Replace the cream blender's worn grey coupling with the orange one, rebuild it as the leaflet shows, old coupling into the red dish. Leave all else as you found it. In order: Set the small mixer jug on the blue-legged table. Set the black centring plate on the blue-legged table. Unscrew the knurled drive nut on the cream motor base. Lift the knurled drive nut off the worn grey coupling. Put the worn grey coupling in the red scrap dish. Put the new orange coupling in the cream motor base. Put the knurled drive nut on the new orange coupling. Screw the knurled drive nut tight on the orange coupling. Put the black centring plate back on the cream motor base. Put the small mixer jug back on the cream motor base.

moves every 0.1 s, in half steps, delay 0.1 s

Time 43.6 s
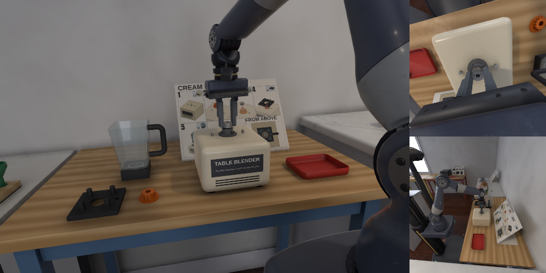C517 R512542416500600500403500478026e545446347

hold
hold
R500502498500508500500
R500500498500548500500
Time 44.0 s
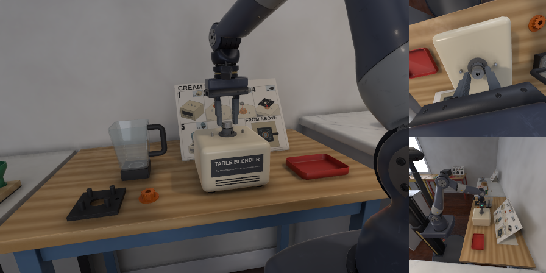C517 R512541417500600500402500479035e545446347

R502500498500592500500
R502500498500610500500
R502500498500614500500
R502498498500614500500
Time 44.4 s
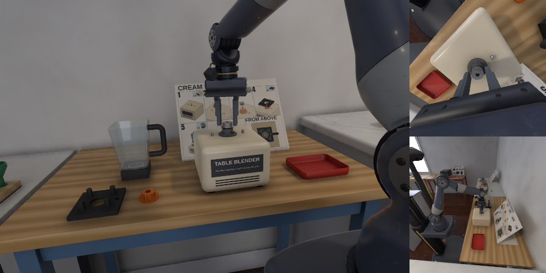C517 R512541417500600500410500544035e545446347

R502498498500616500500
R502498498500614500500
R502500498500612500500
R502500498500614500500
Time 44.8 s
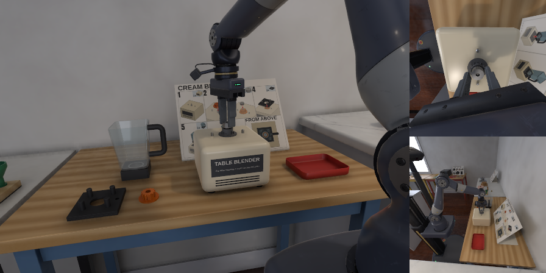C517 R512541416500600500467500594035e545445347

R500500500500612500500
R500498500500614500500
R502498498500616500500
R502498498500614500500
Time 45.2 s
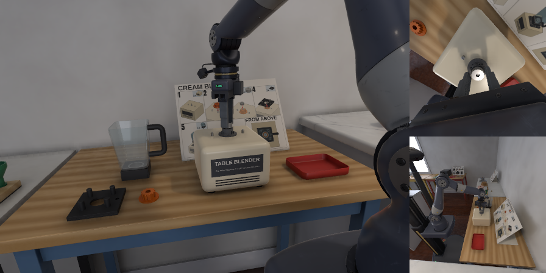C517 R512541417500600500550500587035e545446347

R502500498500612500500
R502500500500614500500
R502500500500616500500
R502498498500614500500
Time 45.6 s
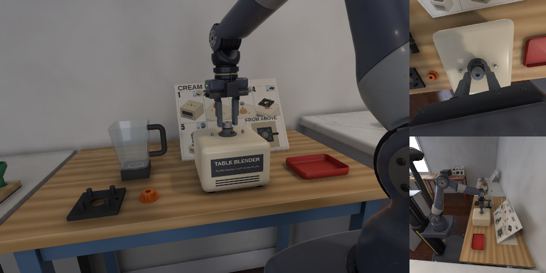C517 R512541417500600500600500507035e545446347

R500498498500614500500
R500498498500616500500
R502500498500614500500
R502500498500612500500
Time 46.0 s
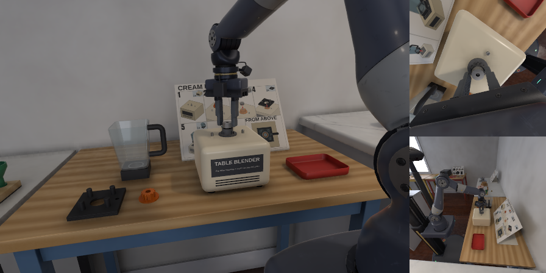C517 R512541416500600500576500435035e545446347

R502500500500612500500
R502498500500614500500
R502498498500616500500
R502498498502614500500
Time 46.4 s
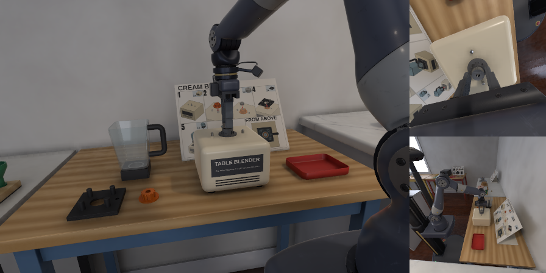C517 R512541417500600500490500401035e545446348

R502500498502606500465
R500500498500566500500
hold
hold
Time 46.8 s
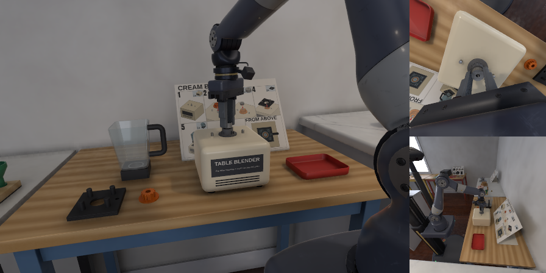C517 R512542416500600500434500425026e545446347

R500498500500492500500
R500498500500452500500
R500498500500408502500
R500498500500390502500
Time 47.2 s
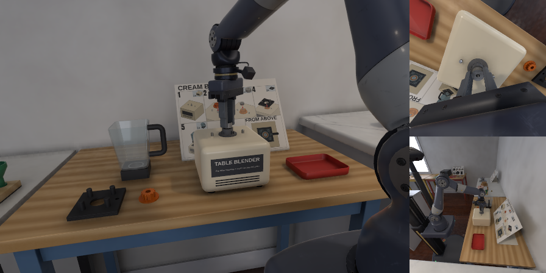C517 R512542416500600500454500411026e545446347

R500498500500384500500
R500498500500386500500
R500498498500386502500
R500496498500388502500
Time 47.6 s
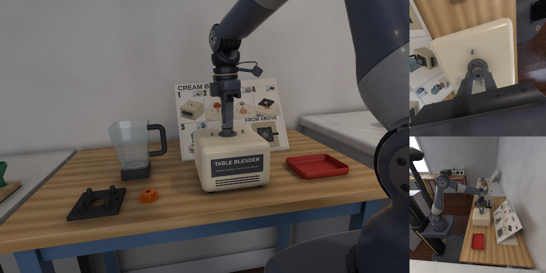C517 R512542416500600500538500408026e545445347

R500496498500384500500
R500496498500384500500
R500496498500386502500
R500496498500386500500
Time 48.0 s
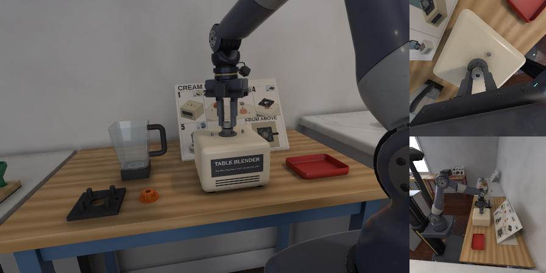C517 R512541417500600500596500471026e545445347

R502496498500388500500
R502496498500386500500
R502496498500386500500
R502496498500384500500
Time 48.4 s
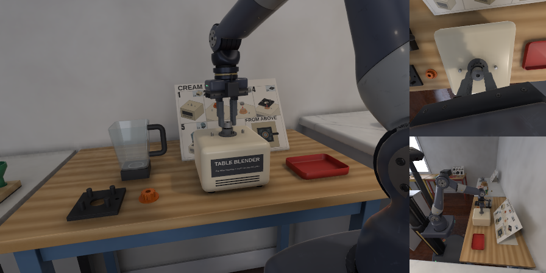C517 R512541417500600500585500553026e545445347

R502496498500384500500
R502494498500386500500
R502494498500386500500
R502494498500386500500
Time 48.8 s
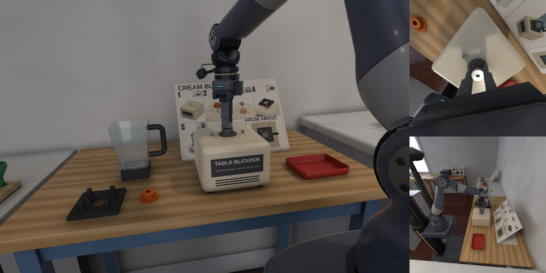C517 R512541416500600500514500599026e545445347

R502494498500386500500
R502494498500386500500
R502494500500386500500
R502494500500384500500
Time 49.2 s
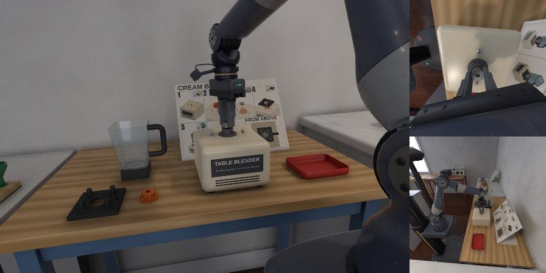C517 R512541416500600500434500575026e545445347

R502494500500384500500
R502494500500384500500
R502494500500392500500
R502494500500434500500
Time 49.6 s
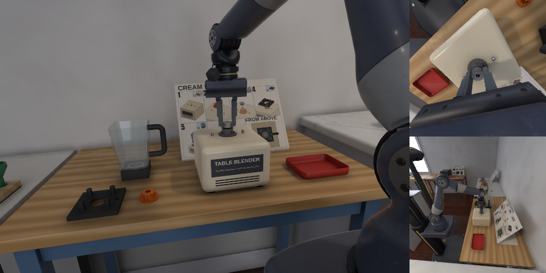C517 R512541416500600500400500497026e545446347

hold
hold
R502494500502500502500
hold
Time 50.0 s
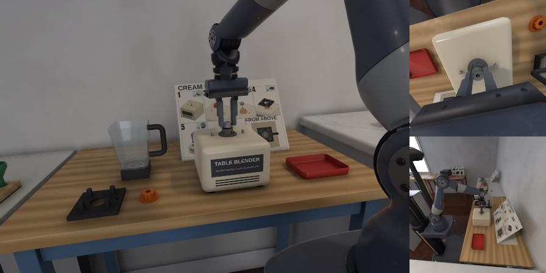C517 R512541416500600500402500478026e545445347

R502494500500500500500
hold
hold
R502494500500500500510
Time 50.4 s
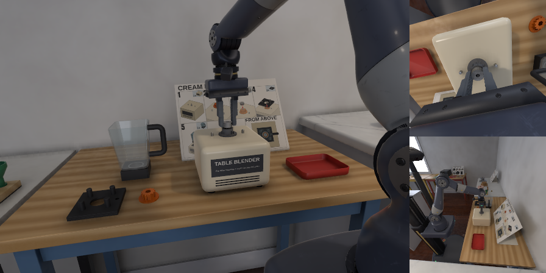C517 R512541416500600500402500478026e545446347

R502494500500500500509
hold
hold
R500500498500510500500
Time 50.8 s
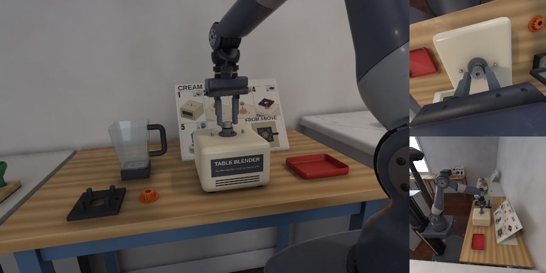C517 R512541417500600500402500478035e545445347

R500500498500550500500
R502500498500592500500
R502498498500608500500
R502498498500614500500
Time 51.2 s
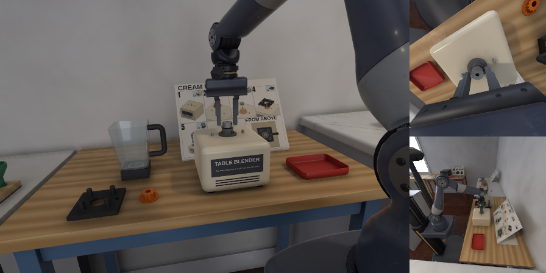C517 R512541417500600500403500524035e545445347

R502500498500614500500
R502500498500612500500
R502498498500614500500
R502498498500614500500
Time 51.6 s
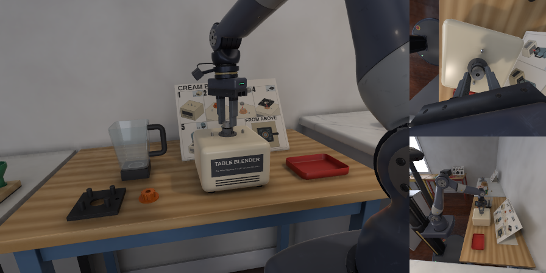C517 R512541416500600500456500590035e546445347

R502500500500614500500
R500500500500614500500
R500498498500614500500
R502498498500614500500
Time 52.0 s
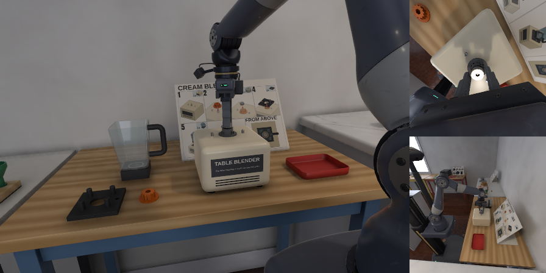C517 R512541416500600500541500591035e546445347

R502500498498614500500
R502500500498614500500
R502498500500614500500
R502498498500614500500
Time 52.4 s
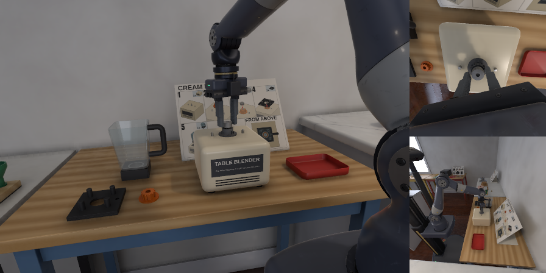C517 R512541417500600500596500528035e545446347

R502500498500614500500
R502500498500614500500
R500500498500616500500
R500498498500614500500
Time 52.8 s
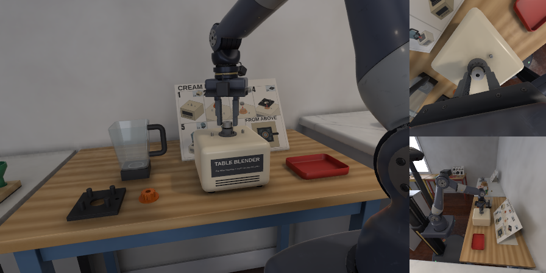C517 R512541416500600500583500445035e545445347

R502498500500614500500
R502498500500614500500
R502500498500614500500
R502500498500612500500
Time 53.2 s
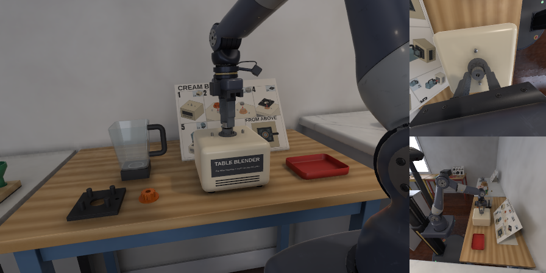C517 R512541417500600500522500402035e545446347

R502498498500612500500
R500498498500606500465
R500500498500566500500
R502500500500524500500
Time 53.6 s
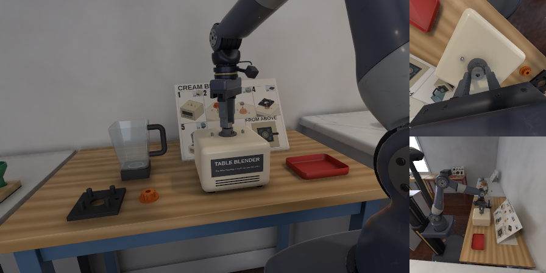C517 R512541416500600500437500422028e545445347

hold
R502500498500492500500
R502500498500452500500
R502498498500410500500
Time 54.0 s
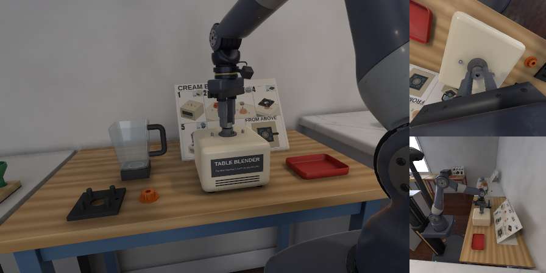C517 R512541416500600500439500421026e545445347

R502498498500392500500
R502498498500390500500
R502498498500390500500
R502498498500390500500
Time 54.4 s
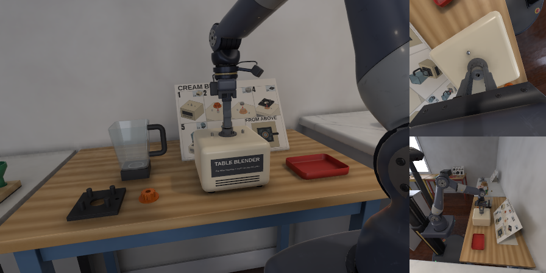C517 R512541416500600500515500401026e545446347

R502498498500388500500
R502498500500390502500
R502498500500390502500
R502498500502390500500
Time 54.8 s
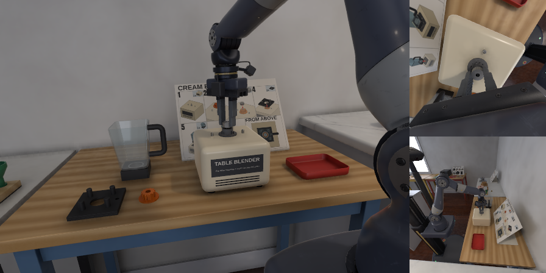C517 R512541416500600500578500437026e545446347

R502496500502388500500
R502496500500388502500
R502496500500388502500
R502496500500390502500
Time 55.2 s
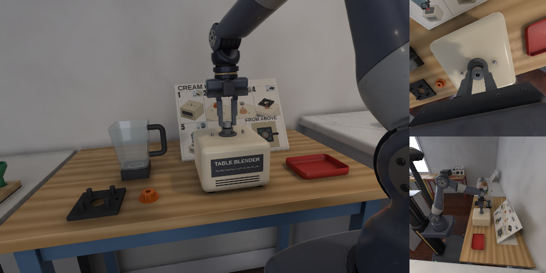C517 R512541416500600500596500528026e545445347

R502496500500390500500
R502496500500392500500
R500496500500390502500
R500496500500390502500
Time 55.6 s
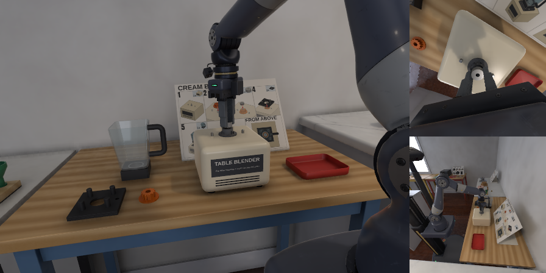C517 R512541416501600500544500590026e545446347

R500496498500390502500
R502496498500388500500
R502494498500390500500
R502494498500390502500
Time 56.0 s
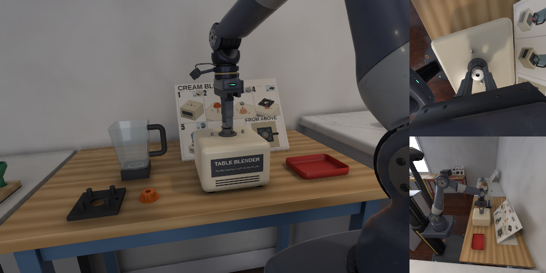C517 R512541416500600500462500592026e545445347

R502492498500388502500
R502488498500398500500
R502488498502438500500
R500498498500478500500
